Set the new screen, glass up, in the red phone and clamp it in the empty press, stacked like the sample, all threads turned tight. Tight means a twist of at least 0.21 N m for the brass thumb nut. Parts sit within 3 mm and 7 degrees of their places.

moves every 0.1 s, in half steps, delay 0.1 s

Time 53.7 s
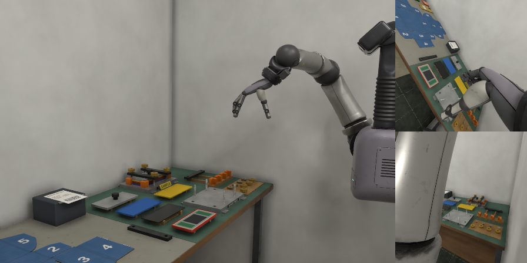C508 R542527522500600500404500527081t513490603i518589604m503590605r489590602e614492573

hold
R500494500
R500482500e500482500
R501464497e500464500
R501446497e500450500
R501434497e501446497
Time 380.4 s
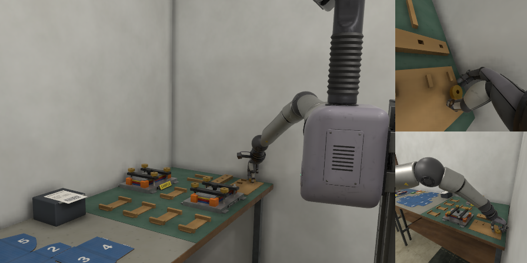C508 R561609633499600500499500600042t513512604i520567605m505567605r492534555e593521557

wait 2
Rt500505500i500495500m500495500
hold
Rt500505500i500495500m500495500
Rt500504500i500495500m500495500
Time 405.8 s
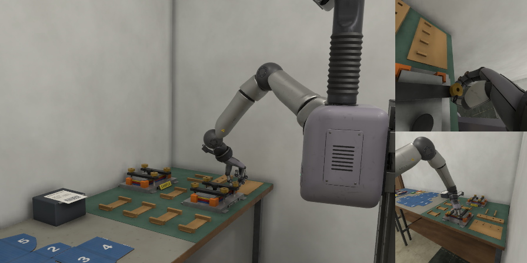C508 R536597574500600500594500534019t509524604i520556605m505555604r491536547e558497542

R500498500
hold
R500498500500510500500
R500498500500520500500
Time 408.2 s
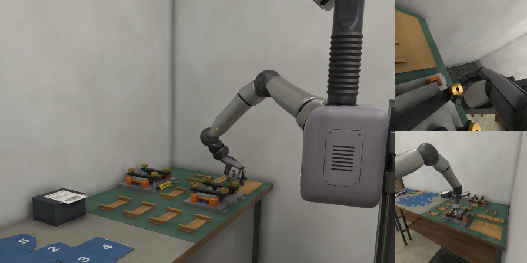C508 R536597574500600500599500486020t511523604i520556605m505554604r491536547e558504545

R502498499500506500500t514528487i497483494
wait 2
Rt511522492i498487496m499492497
Rt504508498i499495499m500497499
Rt500499500i500501500m500501500
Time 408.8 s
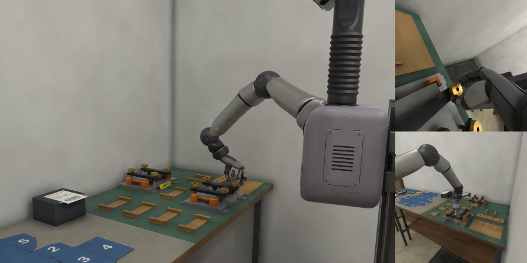C508 R536597574500600500599500483020t511523604i520556605m505554604r491536547e558504545

Rt501498500i500502500m500502500
Rt502497500i500504500m500503500
Rt502497500i500504500m500504500
Rt502494500i500505500m500506500r500499504
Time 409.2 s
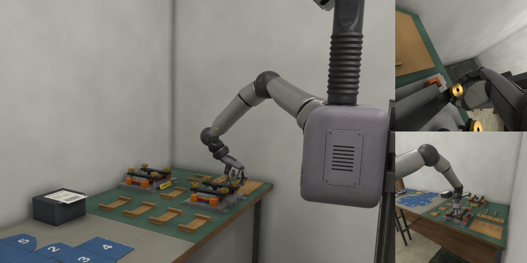C508 R536597574500600500598500482025t510520604i520559605m505557604r491536547e558504545

Ri500503500m500505501r501498505
Rt501497501r501498507
hold
Rr500500503
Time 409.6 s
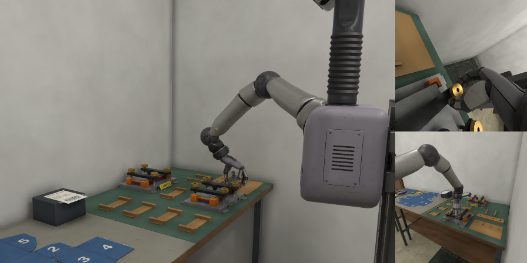C508 R536597574500600500598500482036t512515604i520563605m505563605r492534553e558504545

Rr500500502e496496495
hold
R501496497
R501494497
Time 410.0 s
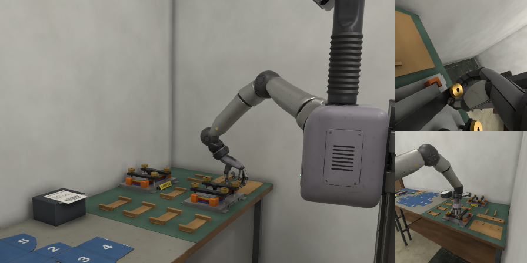C508 R536597574500600500598500482036t512515605i520563605m505563605r492534555e558504545

R499486498
R499478498500496500500
R496466500500484500500
R493462503500466500500
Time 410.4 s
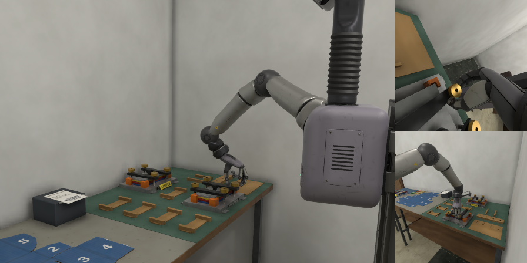C508 R536595574500600500598500482036t512515605i520563605m505563605r492534555e558503545

R487468506500438500500
R482478508500414500500
R478488510500396500500
R477494512500388500500e508462479
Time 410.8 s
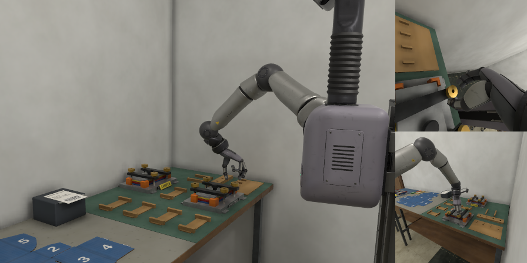C508 R534590575500600500598500520036t512515605i520563605m505563605r492534555e559496542

R475496513500384500500
R475498513500382500500
R474498511501382502500
R474498511501384502500
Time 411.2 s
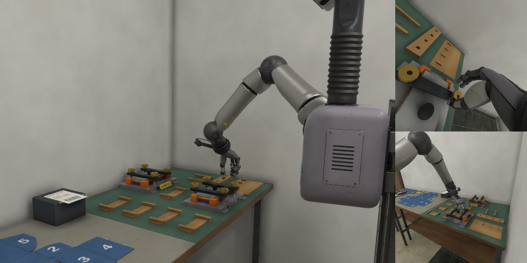C508 R530590578500600500569500572036t512515605i520563605m505563605r492534555e561491539

R476498511500384500500
R476498511500384500500
R474498511500384500500
R474498511501384502500
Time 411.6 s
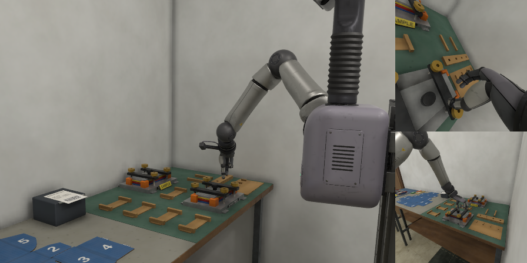C508 R525589581500600500499500600036t512515605i520563605m505563605r492534555e571487540

R474498511501382502500
R474498511500382500500
R474498511502382499500
R477500512502384499500
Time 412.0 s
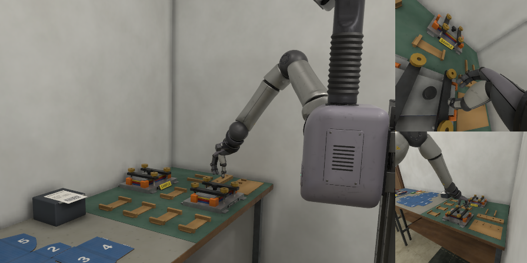C508 R521589583500600500442500582036t512515605i520563605m505563605r492534555e577488542

R475500513501384502500
R475498513500384500500e494548531
R474498511500384500500e478556529
R476498511500382500500e463568530
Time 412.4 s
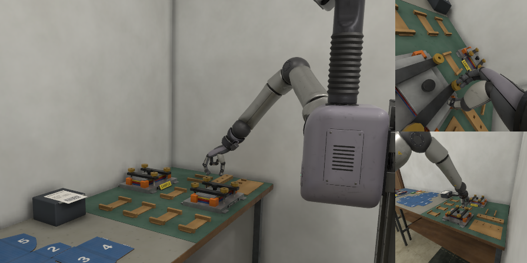C508 R517590585500600501404500526036t512515605i520563605m505563605r492534555e580494547

R476498511498384501500
R479500512498386501500
R481504511500396500500
R484512509500412500500
